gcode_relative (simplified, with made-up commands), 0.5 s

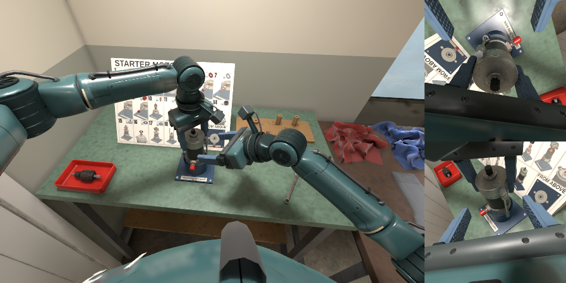R 476 45 997, 40 76 -51, 89 -46 -1, 90. L 509 105 983, 1 0 -100, -69 72 0, 63. Base. Head 6 46. Camera 109 9 1397, 69 7 -72, 11 -99 0

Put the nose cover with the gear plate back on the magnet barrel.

T2 G91 G1 X0.2 Y-0.1 Z1.8 A0.0 B0.0 C-0.3 S77.5
